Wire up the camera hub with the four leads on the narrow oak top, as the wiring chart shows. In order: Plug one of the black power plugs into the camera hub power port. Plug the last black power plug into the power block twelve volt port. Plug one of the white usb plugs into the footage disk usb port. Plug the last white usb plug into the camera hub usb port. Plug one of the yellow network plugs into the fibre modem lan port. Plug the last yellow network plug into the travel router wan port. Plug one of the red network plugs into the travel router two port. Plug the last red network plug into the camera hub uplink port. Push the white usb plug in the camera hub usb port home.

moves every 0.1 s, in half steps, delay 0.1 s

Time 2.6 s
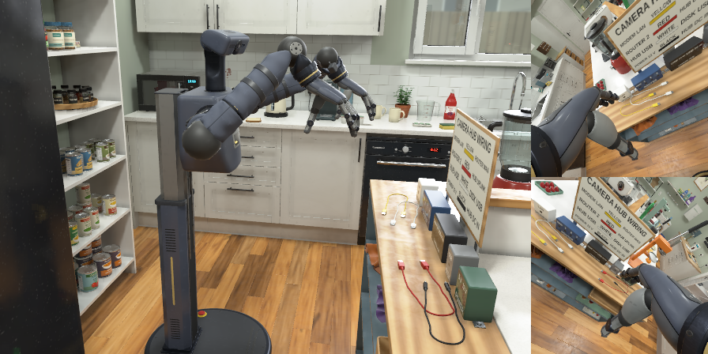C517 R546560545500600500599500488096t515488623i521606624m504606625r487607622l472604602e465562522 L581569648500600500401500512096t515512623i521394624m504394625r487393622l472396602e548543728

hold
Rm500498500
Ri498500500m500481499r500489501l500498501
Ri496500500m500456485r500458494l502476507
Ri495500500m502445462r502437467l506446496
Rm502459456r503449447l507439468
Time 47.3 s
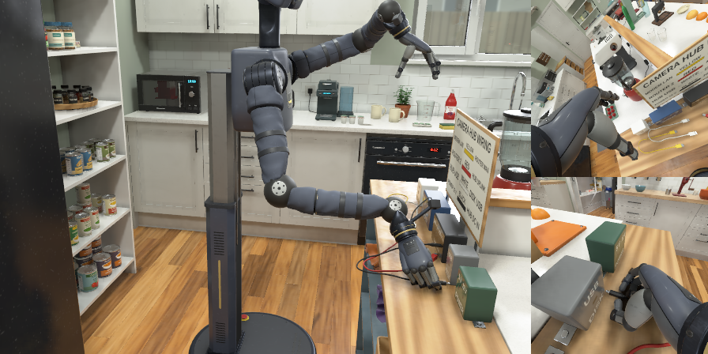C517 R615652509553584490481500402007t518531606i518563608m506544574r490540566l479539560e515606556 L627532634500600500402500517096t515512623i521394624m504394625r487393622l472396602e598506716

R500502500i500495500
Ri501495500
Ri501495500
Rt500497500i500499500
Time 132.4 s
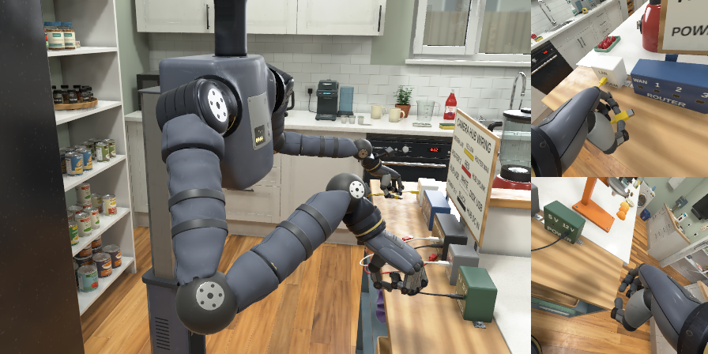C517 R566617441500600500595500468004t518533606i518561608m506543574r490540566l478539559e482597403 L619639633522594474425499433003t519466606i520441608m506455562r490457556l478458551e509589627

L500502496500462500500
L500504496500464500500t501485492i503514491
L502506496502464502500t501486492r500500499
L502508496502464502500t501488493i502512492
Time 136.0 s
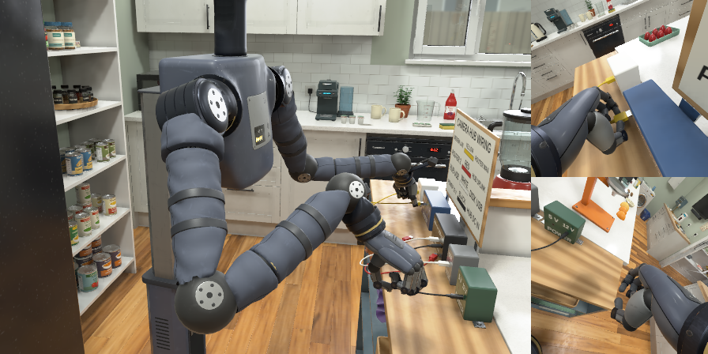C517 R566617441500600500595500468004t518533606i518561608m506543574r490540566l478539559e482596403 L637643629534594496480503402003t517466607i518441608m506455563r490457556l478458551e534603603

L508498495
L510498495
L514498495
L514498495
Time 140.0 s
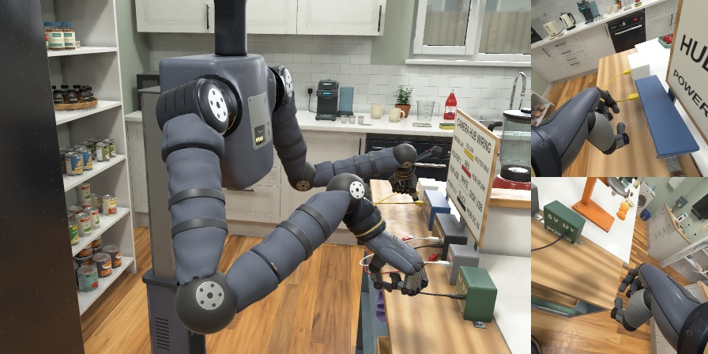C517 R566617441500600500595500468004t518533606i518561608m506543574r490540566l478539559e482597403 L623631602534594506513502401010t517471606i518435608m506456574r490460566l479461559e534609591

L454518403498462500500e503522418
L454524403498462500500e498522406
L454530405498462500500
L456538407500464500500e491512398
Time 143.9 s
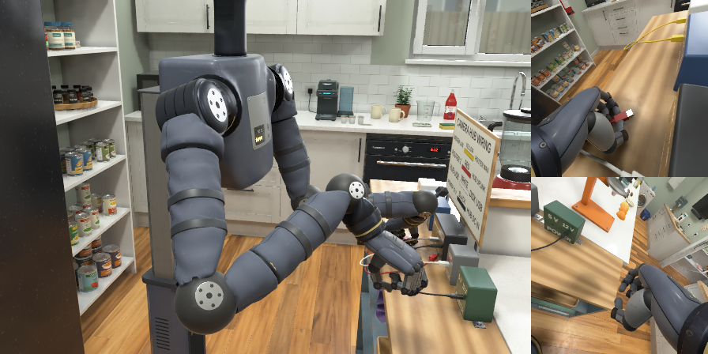C517 R566617441500600500595500468004t518533606i518561608m506543574r490540566l478539559e482596403 L612652572529594519556500417003t518466606i519441608m507456565r490459558l479460552e534613554

L500482504
L501458510t502476484i505523483m500499499r500499499l500499499
L504438532t502480487i504520486m500499498r500499498
L508434558t501484490i503516489l500499499
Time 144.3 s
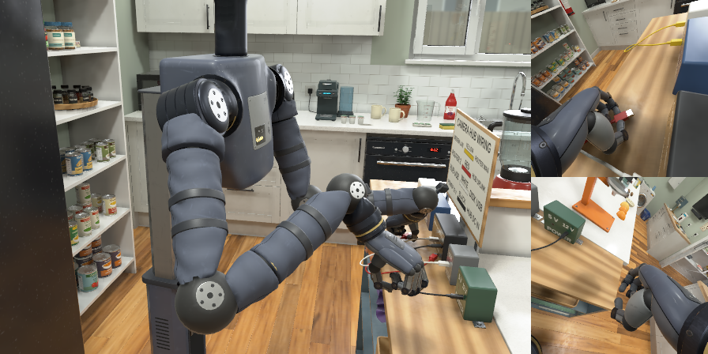C517 R566617441500600500595500468004t518533606i518561608m506543574r490540566l478539559e482596403 L613646574528594519556500417003t518466607i518441608m507455563r490458556l478459551e535612555

L510452584t500488493i502512492r500499498l500499499e518498553
L513472601r500499499
L513482609m500500501
L513484607500502500500
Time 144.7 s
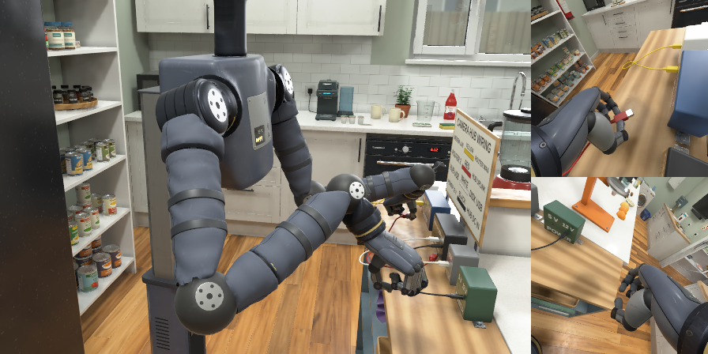C517 R566617441500600500595500468004t518533606i518561608m506543574r490540566l478539559e482597403 L615637593528594519556500417004t518466606i518441608m507454561r490457555l478457550e538612567

L511484606500506500500
L511484606500512498500r499500501l500501501e503494546
L513482605502514498500e501492544
L515480605504516498500t501485492i503515491
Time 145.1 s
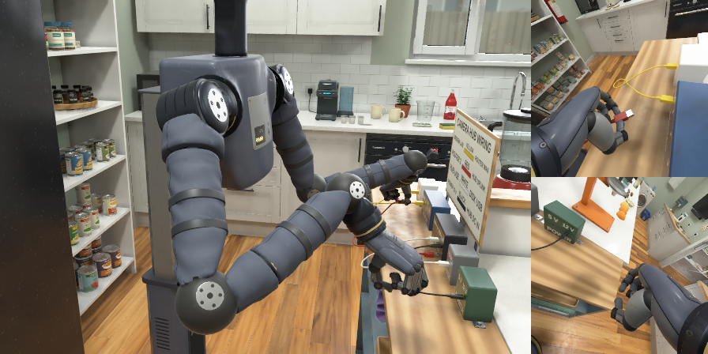C517 R566617441500600500595500468004t518533606i518561608m506543574r490540566l478539559e482596403 L617634616530594517551499414004t518466606i518441608m507454562r490457555l478458550e539610578

L523476603504516496500t502483490i504517489
L529474600502518494500t502480488i504519487
L535470598502518494500t503478486i504521485
L538466596504518494500t503476484i505523483l501500500
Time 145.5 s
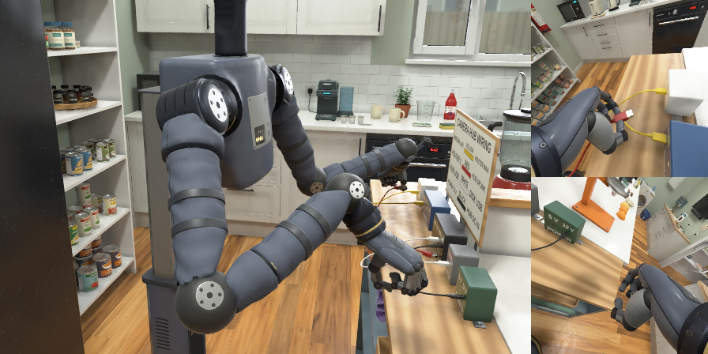C517 R566617441500600500595500468004t518533606i518561608m506543574r490540566l478539559e482596403 L623629638534593514540499408004t518466606i518441608m507454562r489457556l477458551e541606590

L544460591503520492500t503475482i505524481e522464559
L548456585503520492500e524458557
L551452581503520492500e529454550
L555450573501520490500e535452542
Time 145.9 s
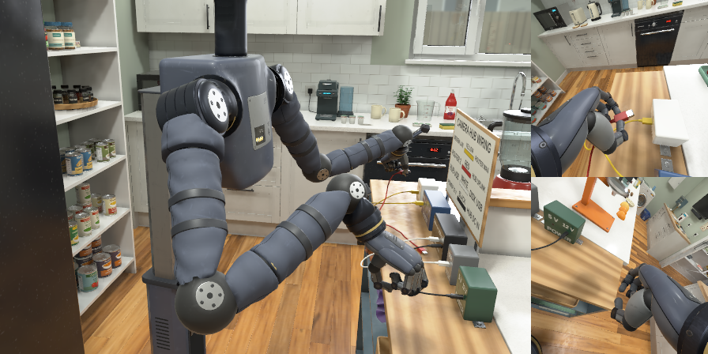C517 R566617441500600500595500468004t518533606i518561608m506543574r490540566l478539559e482596403 L634619659541590510524500403003t518466606i519441608m507454562r489457556l478458551e547597601

L555450544501518490500e532458530
L549452509501518490500
L519476459502520494500
L490502416502520500500t503477484i505523482
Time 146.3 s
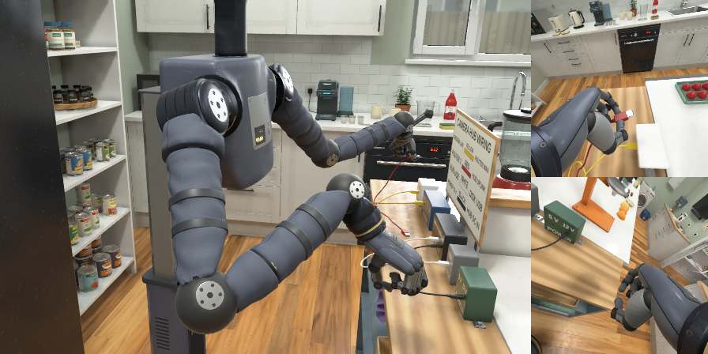C517 R566617441500600500595500468004t518533606i518561608m506543574r490540566l478539559e482597403 L643610662548588505510500401003t518466606i519441608m507454562r489457556l478458551e551592605

L471520398500520504500t502481488i504520486
L465524398500520504500t502479486i504522484
L463530400498518504500t502476483i505523482
L461534402498516506500t503475482i506524481e448538473
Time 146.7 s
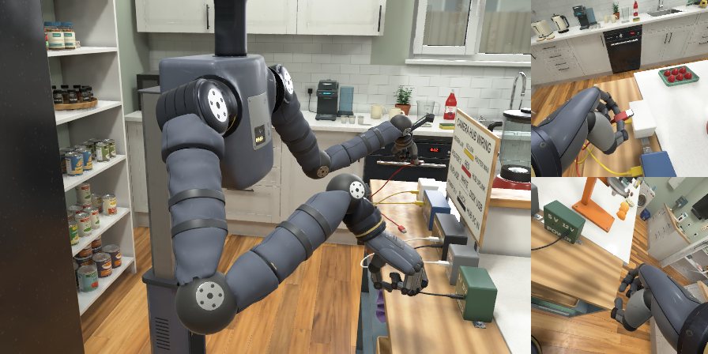C517 R566617441500600500595500468004t518533606i518561608m506543574r490540566l478539559e482597403 L638614643546589499497500400003t518466606i519441608m507454562r489457556l478458551e540603598

L458538409501516508500m500501500
L450544413501516508500
L443554422501514510500
L442562434501510512500
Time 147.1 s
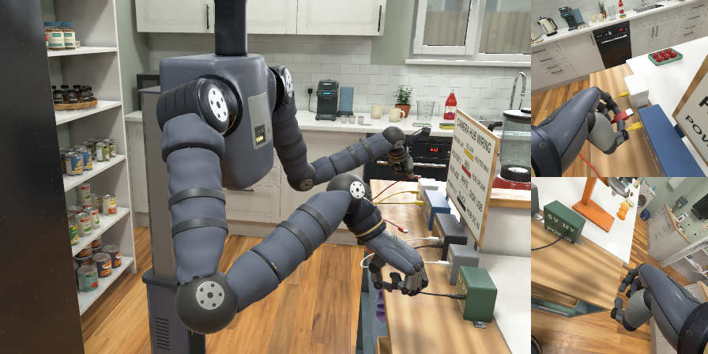C517 R566617441500600500595500468004t518533606i518561608m506543574r490540566l478539559e482596403 L628622623541591495486500401003t519466607i518441608m507455562r489457556l478458551e528610592

L450572447501506512500t502476484i506523483e445520480
L463578458501504510500t501480487i505520486m500499499r500499499e455514483
L478570473t500485491i503516490m500499498r500499498l500499499
L489556487t500489493i503513492m500499499
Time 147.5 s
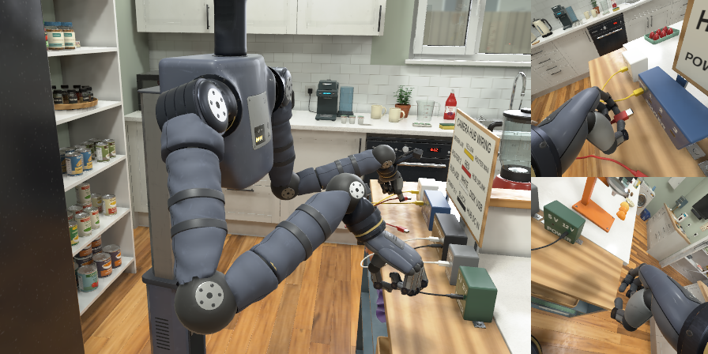C517 R566617441500600500595500468004t518533606i518561608m506543574r490540566l478539559e482596403 L618639612534594494482500402003t519466607i518441608m507454561r490457555l478458550e518613588

L496532496r500500499
Lm500501501r500500501l501501501
hold
hold
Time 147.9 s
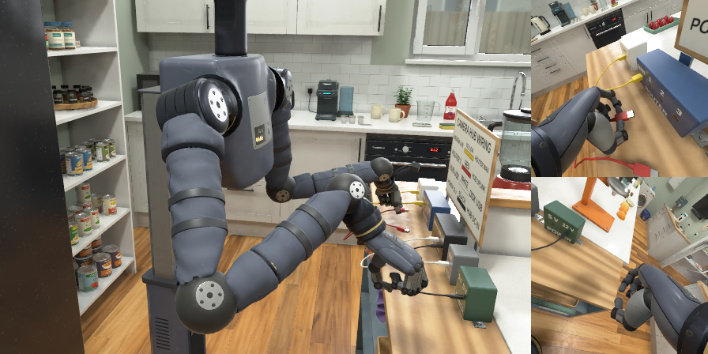C517 R566617441500600500595500468004t518533606i518561608m506543574r490540566l478539559e482596403 L617643612534594494482500402003t518466606i523441608m507455561r490457555l478458550e517614587

hold
hold
L516500497498494502500
L532500494498488504500
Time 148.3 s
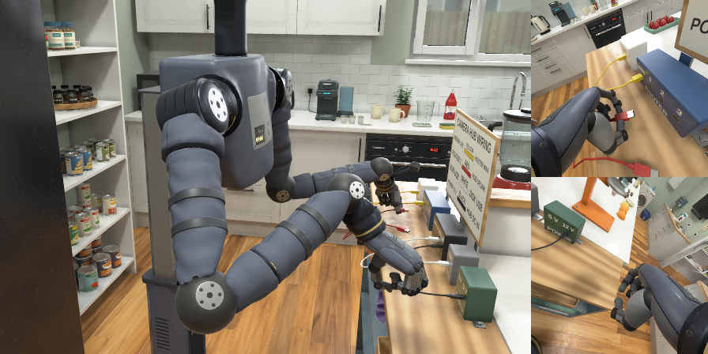C517 R566617441500600500595500468004t518533606i518561608m506543574r490540566l478539559e482596403 L618643612534594494482500402003t518466606i523441608m507455562r490457556l478458551e518614586

L542500493498484506500
L544502491500482506500t502489495m500500501
L540500491500486504500
L536500492500492502500
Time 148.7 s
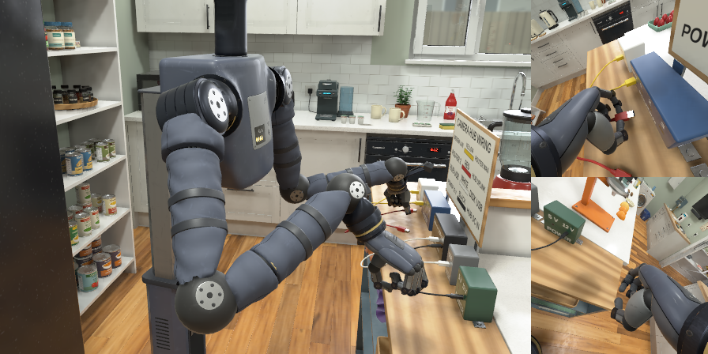C517 R566617441500600500595500468004t518533606i518561608m506543574r490540566l478539559e482596403 L626644610531595497494498400003t518466606i523441608m507455562r490457556l478458551e531612581

L526498496500496500500
L516498499
L510500499
L510500497t503488494
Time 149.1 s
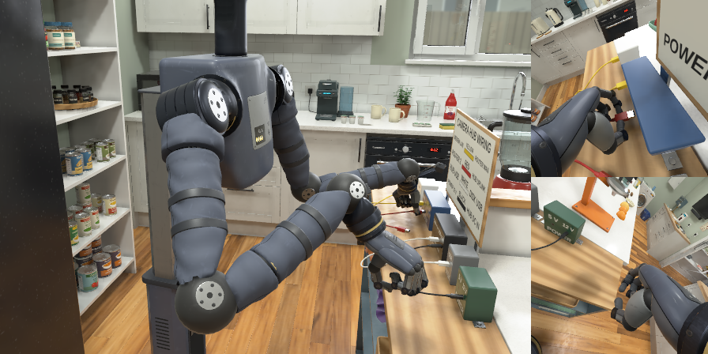C517 R566617441500600500595500468004t518533606i518561608m506543574r490540566l478539559e482596403 L632644610530595497496498400003t518466606i523441608m507455563r490457556l478458551e536611580

L508500497
L508500499
Lt503485492i498515489
Lt504483490i499518487
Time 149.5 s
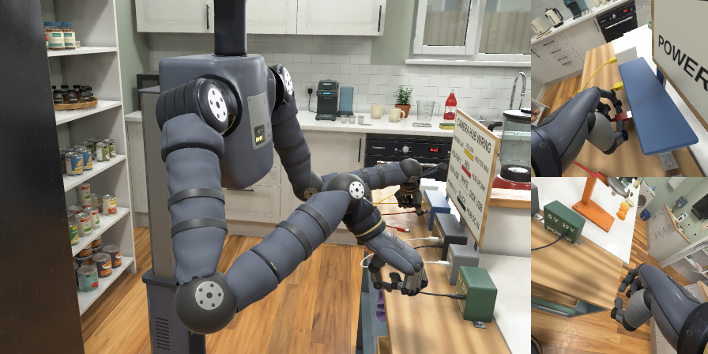C517 R566617441500600500595500468004t518533606i518561608m506543574r490540566l478539559e482596403 L633644609530595497496498400003t518466606i523441608m507455563r490457556l478458551e537610580

L504500500t505480489i500520486
Lt506478486i503521485
Lt506475483i505522483
Lt506474482i505523482
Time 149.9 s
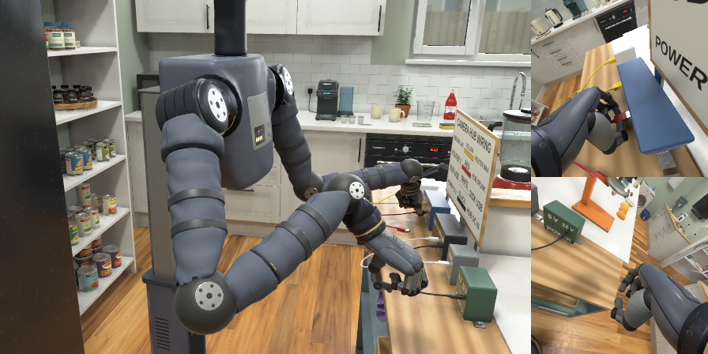C517 R566617441500600500595500468004t518533606i518561608m506543574r490540566l478539559e482596403 L633644609530595497496499400003t518467607i519441608m507455563r490457556l478458551e537610580

L502498504
L504498504
L508496503
L512496503
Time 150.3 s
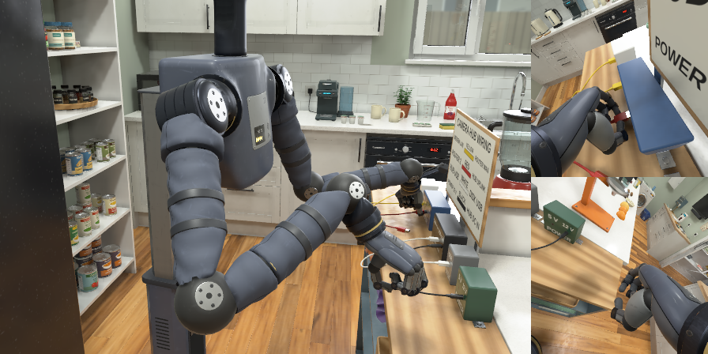C517 R566617441500600500595500468004t518533606i518561608m506543574r490540566l478539559e482596403 L633643609530595497496498400003t518467607i519441608m507455563r490457556l478458551e537610580

L514496503
L518496501
L516498501
L520496499
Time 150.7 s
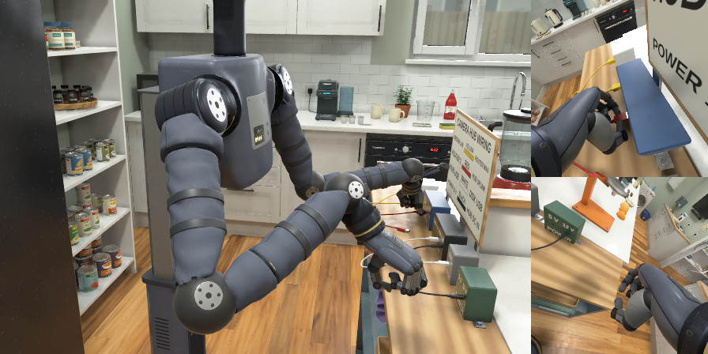C517 R565617441500600500595500468004t518533606i518561608m506543574r490540566l478539559e482596403 L634643609530595498496499400003t517467607i518441608m507455563r490457556l478458551e539610579

L522496499
L524496498
L526498498t504474482i506524482
L528498496e518492505
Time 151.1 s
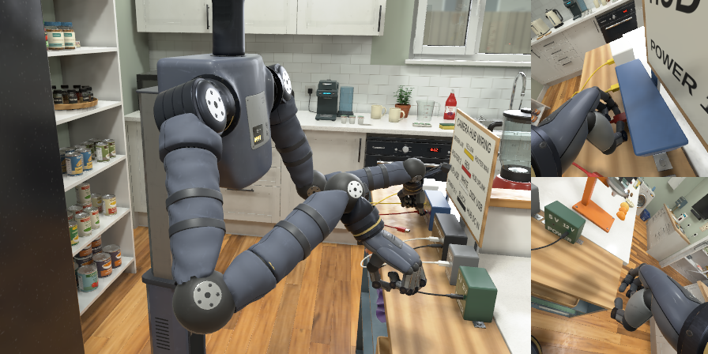C517 R565617441500600500595500468004t518533606i518561608m506543574r490540566l478539559e482596403 L635643609530595498497499400003t516466607i518441608m507455563r490457556l478458551e540609579

hold
hold
hold
L504500500
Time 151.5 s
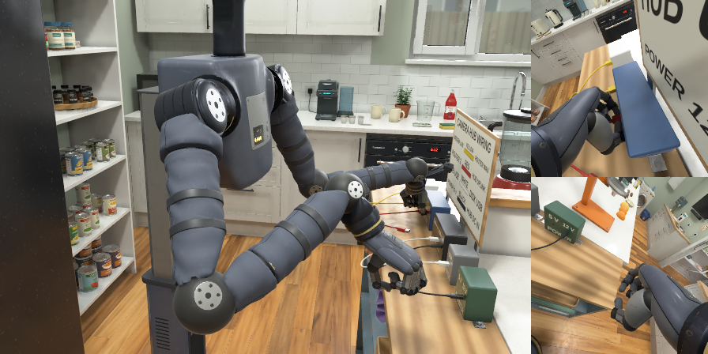C517 R565617441500600500595500468004t518533606i518561608m506543574r490540566l478539559e482597403 L637643608530595498497499400003t513466606i518441609m507455563r490457556l478458551e541609580

L494500500
L494502500
hold
L496500500
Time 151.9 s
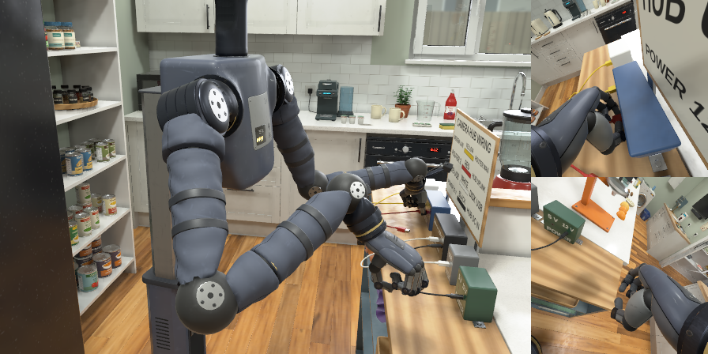C517 R566617441500600500595500468004t518533606i518561608m506543574r490540566l478539559e482597402 L636643608531595497496499400003t514466606i518441609m507455563r490457556l478458551e540609580

hold
Lt505480488i504520486
L498500500t501493496i501508496
L500498500t500501500i500499500
L502498500t500502500i500498500
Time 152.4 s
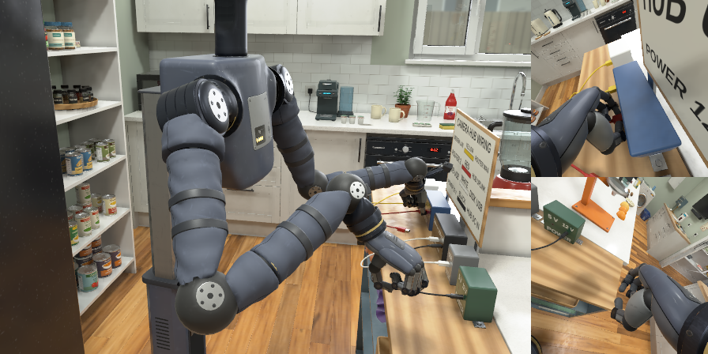C517 R566617441500600500595500468004t518533606i518561608m506543574r490540566l478539559e482597403 L636643608530595497496498400003t514466606i518441609m507455563r490457556l478458551e540609580

L500496500t500504501i500496500
L496478500t500503500
L492460501m500500501
L490454503t502500499i500499499m500501505r500501502l500501501
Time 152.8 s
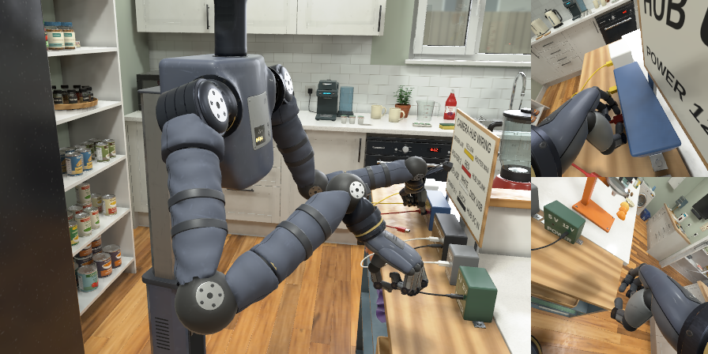C517 R566617441500600500595500468004t518533606i518561608m506543574r490540566l478539559e482597403 L635638608530595497496498400009t514470607i518437609m507455563r490457556l478458551e540609580

L490458501t503499500i500500499m500502507r500502506l501502505
L494474500m500502508r500504506l500502504
L498490500m500500506r500502506l501501506
Lm500499504r500501505
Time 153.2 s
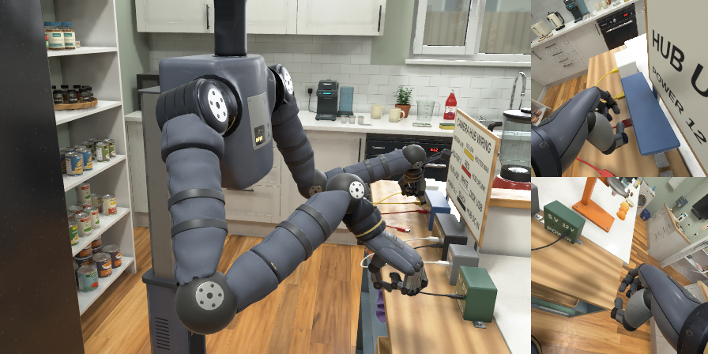C517 R566617441500600500595500468004t518533606i518561608m506543574r490540566l478539559e482597403 L634632609530595497496498400007t517469607i518437608m507457571r490460561l478460555e540609581

Li500501500r500499503l501500504
L498500498t500502500i499498500r500500502l500500502
L488494495500508498500m500500501r500500501
L475492490500516496500
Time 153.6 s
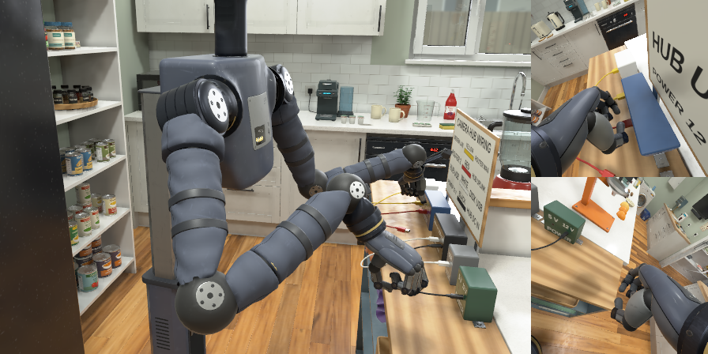C517 R566617441500600500595500468004t518533606i518561608m506543574r490540566l478539559e482597403 L633632608531595497494498400009t517470607i517435608m507456574r490460566l478461559e539609581

L463496484500524494500t501501500
L457502481499532492500
L453508479497536492500e416514530
L453516479497536492500e414508532
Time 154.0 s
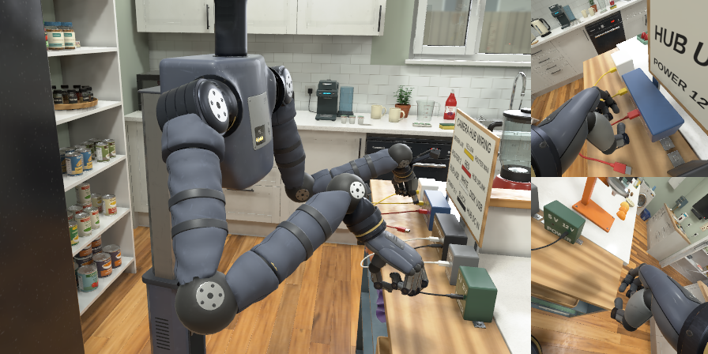C517 R566617441500600500595500468004t518533606i518561608m506543574r490540566l478539559e482596403 L625632604534593489473499404010t518471606i517435608m507456574r490460566l478461559e524613585

L453522481497536490500e412504530
L455528481495536490500e412500530
L455532481495534492500e416494530
L457536481495534492500e424488529
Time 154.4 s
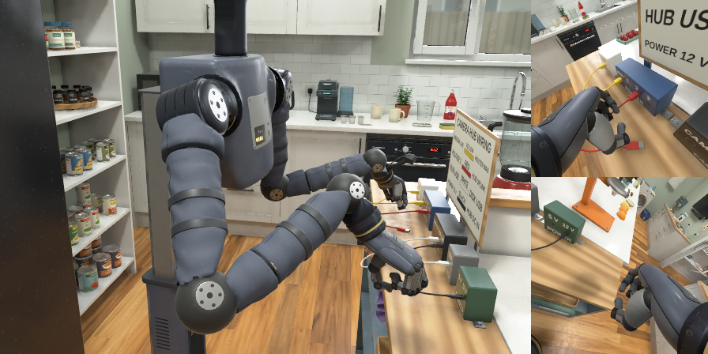C517 R566617441500600500595500468004t518533606i518561608m506543574r490540566l478539559e482597403 L616637600536591479451499413010t518471606i517435608m507456574r490460566l478461559e506613591

L465536484496528494500e440486526
L475530490498520496500e459488519
L488518495e479492509
hold
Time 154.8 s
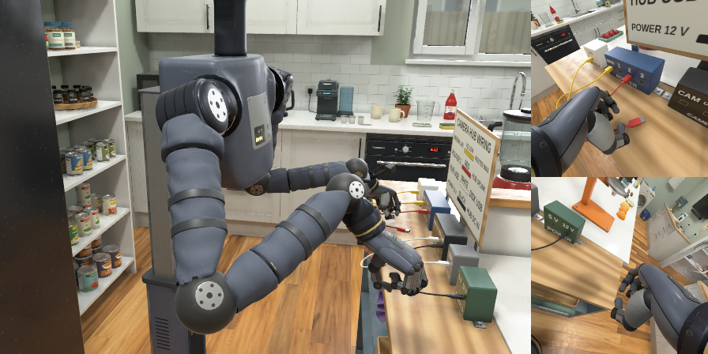C517 R566617441500600500595500468004t518533606i518561608m506543574r490540566l478539559e482596403 L609644596534589471436500423010t518471606i517435608m507456574r490460566l478461559e496611595

hold
hold
L510508493500500498500
L519516485
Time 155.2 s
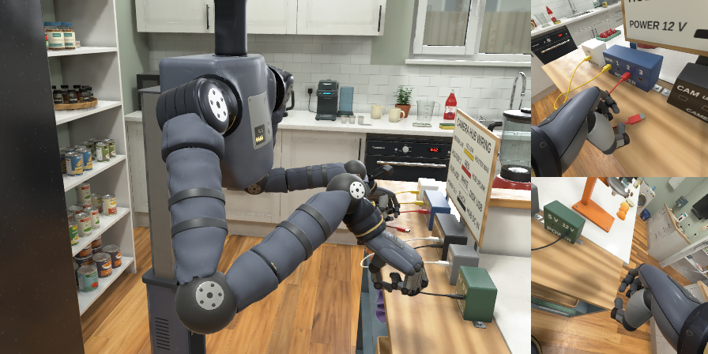C517 R566617441500600500595500468004t518533606i518561608m506543574r490540566l478539559e482596403 L610644596535589471436500423010t518471606i517435608m507456574r490460566l478461559e496611595

L523524480500502500500
L519526485
L511526491
L504524496
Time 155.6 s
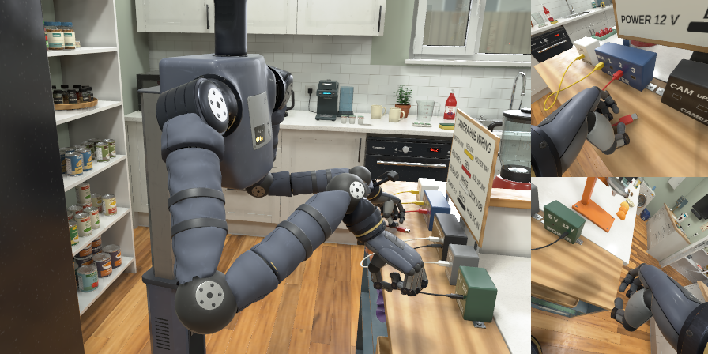C517 R566617441500600500595500468004t518533606i518561608m506543574r490540566l478539559e482596403 L614650593534589471435500424010t518471606i517435608m507456574r490460566l478461559e500612592

L500514498
hold
L500500500
hold
Lt500496500i501505500
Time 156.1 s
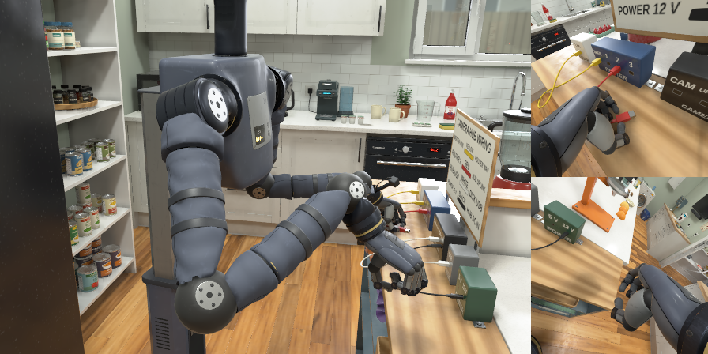C517 R566617441500600500595500468004t518533606i518561608m506543574r490540566l478539559e482596403 L614652592535589471435500424010t518471606i517435608m507456574r490460566l478461559e500613591

Lt500495500
Li501506500
Li501506500
Lt500499498i501505497
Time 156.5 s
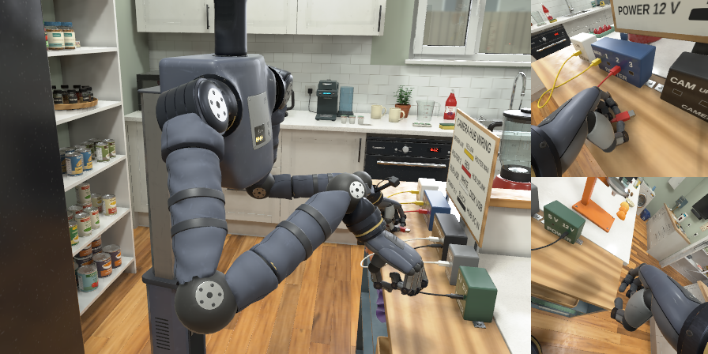C517 R566617441500600500595500468004t518533606i518561608m506543574r490540566l478539559e482596403 L614651592535589471435500424004t518467607i518440609m507456574r490460566l478461559e500613591

Lt501488493i502513491m500500497r500500498l501500498
Lt503478486i504520485r500500497
Lt503475484i505522483m500500497l501500497
Lt503474483i506524482m500500497r500500497
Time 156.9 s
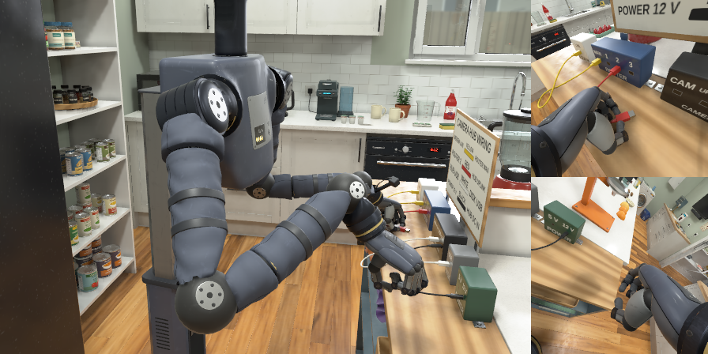C517 R566617441500600500595500468004t518533606i518561608m506543574r490540566l478539559e482596403 L614652592535589471435500424003t518467606i519441608m507456571r490460563l479461557e500613591

Lm500500497r500500497l501500498
Lm500500497l500500498
Lt503474482i506525481m500500497r500500497l500500498
hold
